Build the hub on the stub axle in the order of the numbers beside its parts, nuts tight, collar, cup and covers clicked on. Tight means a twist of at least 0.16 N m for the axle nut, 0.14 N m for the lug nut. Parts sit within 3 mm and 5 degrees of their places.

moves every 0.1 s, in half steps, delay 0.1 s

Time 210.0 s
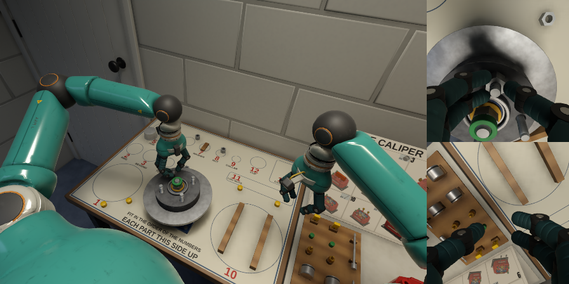C543 R554626332500600501447499585028t500477645i512522646m488522646e590594272 L472646374500600500590500544013t500514644i512485646m488485646e399586387

L499502498500618500500t500495498i500506498m500506498
L499502498500616500500t500493498i500507498
L499504498501608502500t500496499i500503499m500503499
L499504498501566502500t500500501i500501500m500499500e501504502
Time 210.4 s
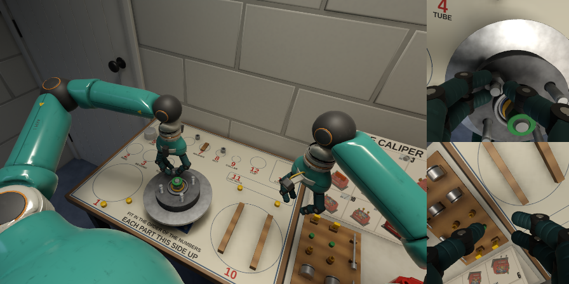C543 R554626332500600501447500585028t500477645i512522646m488522646e590594272 L472645374500600500595500468011t500514644i512486646m488486646e399589388

L500504500498524501500t500504501i500498500m500496501
Lt500505501i500497500m500495501
L498504501500500500500t500506500i500496500m500495501
L498502501500494500500
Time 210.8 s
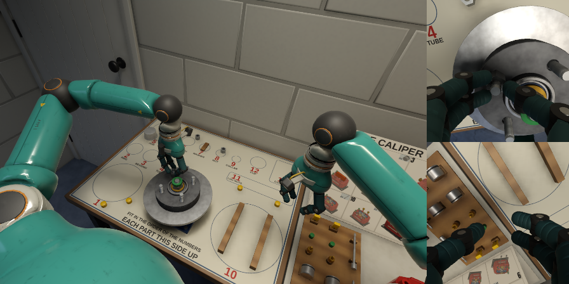C543 R554626332500600501447500585028t500477645i512522646m488522646e590594272 L472645373500600500574500433013t500515644i512485645m488485646e399590389

L500500500500480500500t500502500m500497500
L501500502500442500500t500501500m500498500
L501500502500402500500t500502501i500498501
L501502502500386500500e500484496
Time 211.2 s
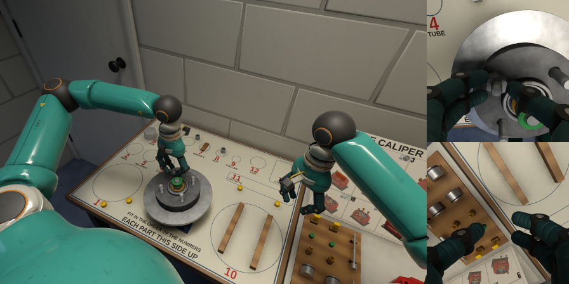C543 R554626332500600501447500585028t500477645i512522646m488522646e590594272 L472646373500600500582500442019t500518644i512482646m488482646e399589388

L501504502500390500500t500502501
L501508502500432500500
L500510500500476500500i500499500
L500508500t500501500
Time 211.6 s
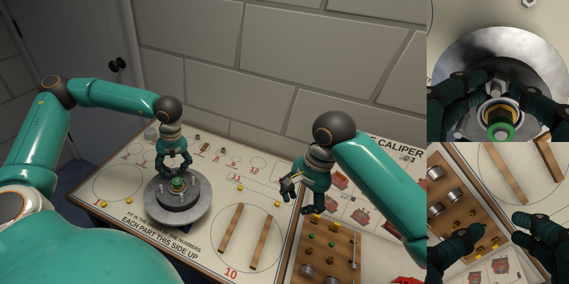C543 R554626332500600501447500585028t500477645i512522646m488522646e590594272 L472646374500600500598500520023t500520645i512481646m488481646e399587388

hold
hold
hold
L500500500502486499500
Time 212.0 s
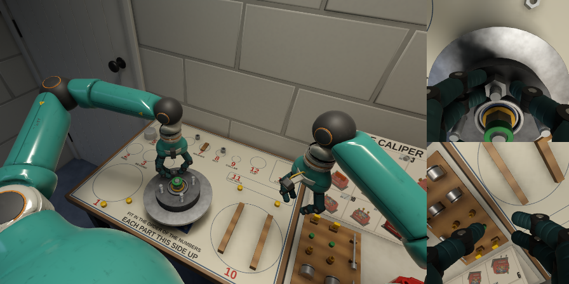C543 R554626332500600501447500585028t500477645i512522646m488522646e590594272 L472647374500600500598500521024t500521645i512480646m488481646e399588388

L500502500503476501500t500496500i500504500m500503500
L500502500500482500500t500495500i500505500m500504500
L500500500500492500500
Lt500495500i500505500m500499500
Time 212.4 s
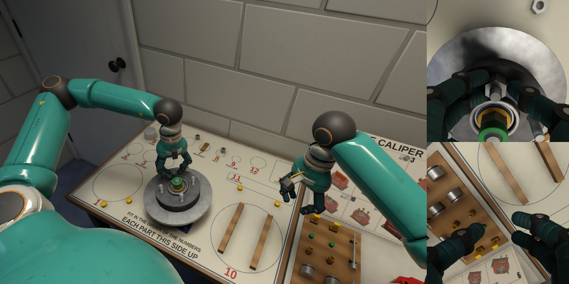C543 R554626332500600501447500585028t500477645i512522646m488522646e590594272 L472648374500600500594500533018t500518645i512483647m488483646e399588388

L502500499500504500500t500498500i500499500
L502500499500516500500t500491497i500506498m500507498
L500500500500528500500t500485493i500512495m500514495
L500500500500532500500
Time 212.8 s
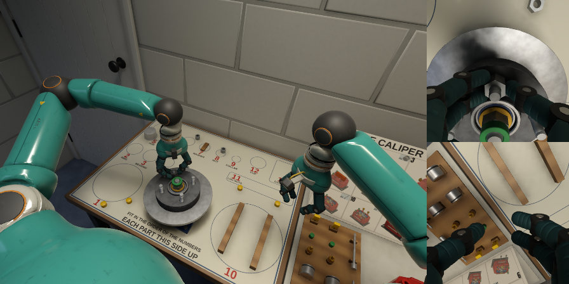C543 R554626332500600501447500585028t500477645i512522646m488522646e590594272 L472648374500600501597500526014t500515645i512485646m488483646e399588388

L499500498500532500500t500485493i500512495m500514495
L499500498500532500500t500483491i500513495m500516494
L499500498498534501500t500480490i500514494m500518493e502498499
L499500498498534501500t500478488i500515493m500519492
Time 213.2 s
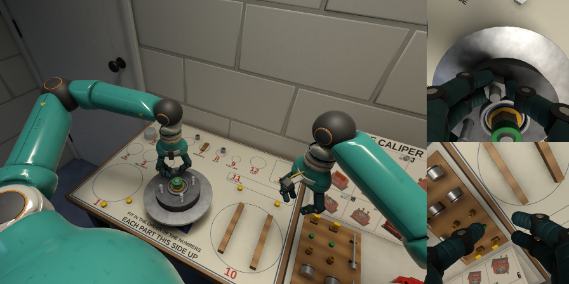C543 R554626332500600501447500585028t500477645i512522646m488522646e590594272 L472648374500600501600500505012t500514645i512487645m488484646e399589388

L500498496500534500500i500514494
L498498496500534500500
L498498496500534500500m500519492
L498498496500532500500
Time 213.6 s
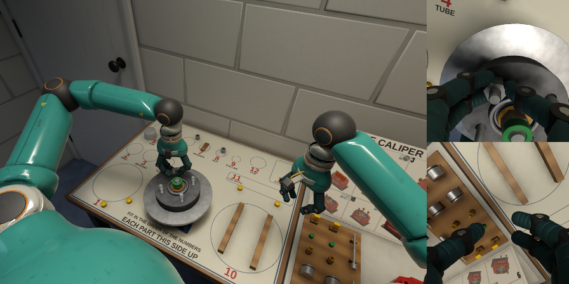C543 R554626332500600501447500585028t500477645i512522646m488522646e590594272 L473648374500600501597500477011t500514644i512488645m488484646e399589388

L497498495500530500500
L497498495500520500500
hold
hold
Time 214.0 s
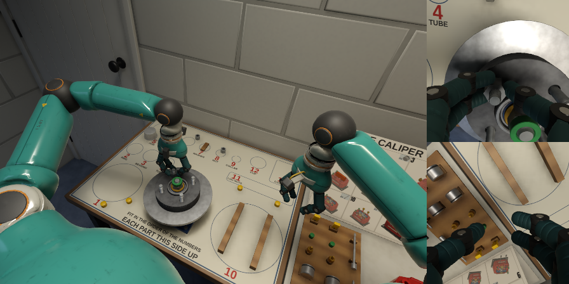C543 R554626332500600501447500585028t500477645i512522646m488522646e590594272 L473648374500600501592500461010t500514644i512489645m488484646e399590389

L499500498500500500500i500511495
hold
Li500508497m500521491
Li500505498
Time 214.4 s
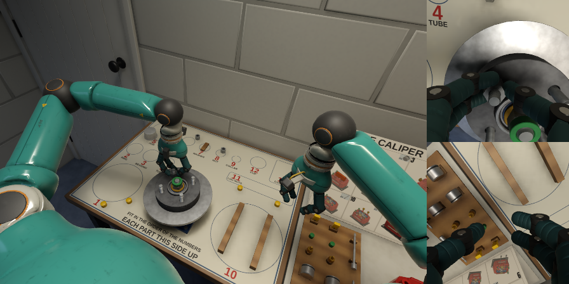C543 R554626332500600501447500585028t500477645i512522646m488522646e590594272 L473648374500600501592500461008t500513644i512493643m488483646e400590389

L500500500500500500500
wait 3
Lt500480490i500503499
L498498496t500490496i500502500m500510497
L497498495500500500500t500501500i500499500m500500501
L497498495t500502500i500499500m500499500
L497494495t500503500i500497500m500498500
L497472495t500502500i500497500m500498499
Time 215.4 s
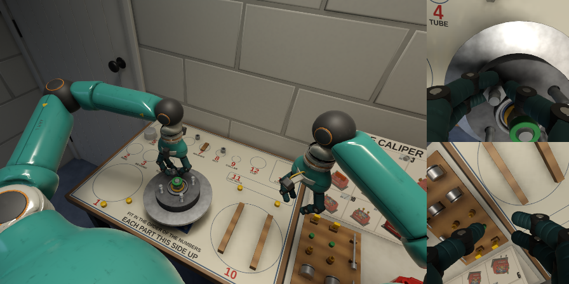C543 R554626332500600501447500585028t500477645i512522646m488522646e590594272 L473648374500600501592501462011t500515645i512492644m488482647e400590389

L498450501498498501500t500499499i500499499m500501499
L507438526500482500500t500504500i500491501m500497500
L515442560500464500500t500505501i500490502m500498500
L522468586498448501500t500506501i500490502
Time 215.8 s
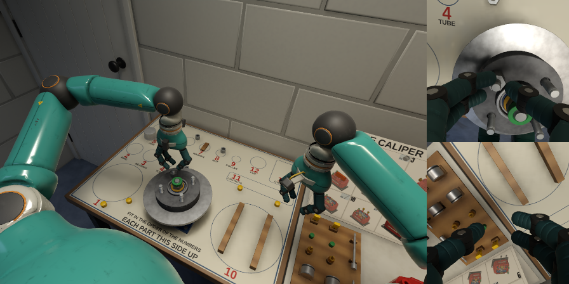C543 R554626332500600501447499585028t500477645i512522646m488522646e590594272 L473639376500600501594501467015t500517644i512489644m488480646e400586388

L523502596500440500500i500494502
L520540587500448500500e516516505
L517570568500460500500
L509592540502476499500i500499500
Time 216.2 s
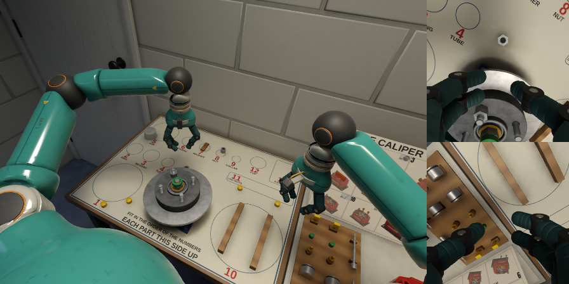C543 R554626332500600501447500585028t500477645i512522646m488522646e590594272 L477636393499600499600501502026t500522645i512480646m488479646e404587388

L504598516502490499500
L500580504502496499500
L501554502
L500528500
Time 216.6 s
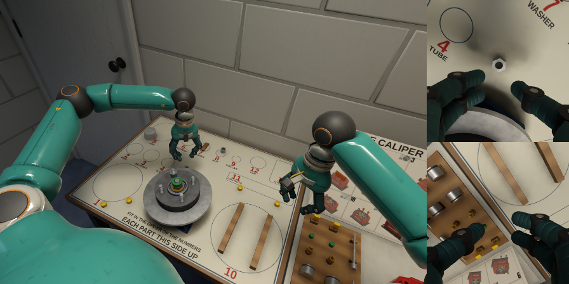C543 R554626332500600501447500585028t500477645i512522646m488522646e590594272 L479658401499600499598501518027t500523645i512479646m488479646e405596390

hold
hold
hold
L501526502499506498500
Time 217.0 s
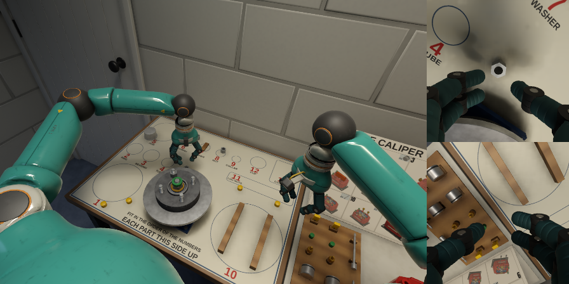C543 R554626332500600501447500585028t500477645i512522646m488522646e590594272 L479661401499600500598501518027t500523645i512478646m488479646e405598390

L502552504499510498500
L502558504
L501546502t500496500i500504500m500503500
L500528500i500505500m500504500
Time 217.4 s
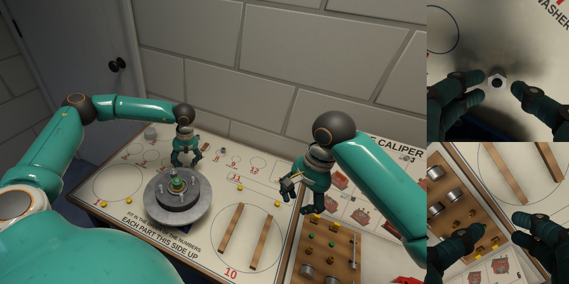C543 R554626332500600501447500585028t500477645i512522646m488522646e590594272 L479671402500600499599500514027t500522645i512478646m488479646e405603391

L502512499t500496500
Lt500496500i500505500m500504500
L500500500t500496500i500505500m500504500
Lt500496500i500505500m500504500
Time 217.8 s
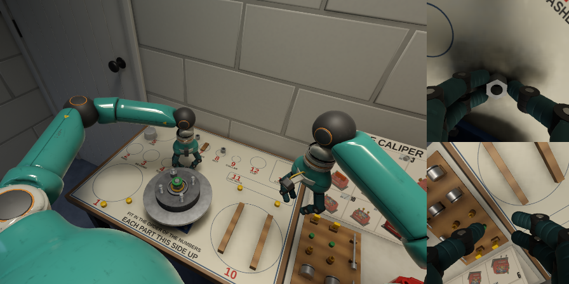C543 R554626332500600501447500585028t500477645i512522646m488522646e590594272 L479674402500600500599500514017t500518645i512484647m488483646e406605391

Lt500499500i500501500m500499500
Lt500496498i500502499m500502499
Lt500492497i500505498m500505498
Lt500491496i500507497m500508497
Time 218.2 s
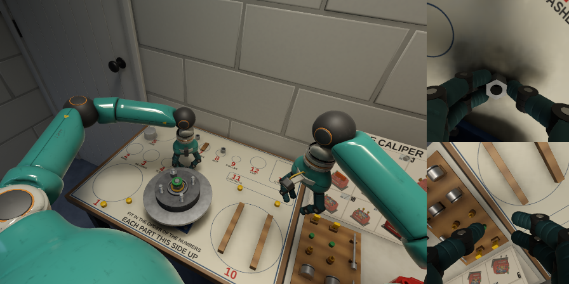C543 R554626332500600501447500585028t500477645i512522646m488522646e590594272 L479674402500600500599500514015t500516645i512485647m488483646e406605391

hold
Lt500492497i500507497
Lm500508498
L500494500
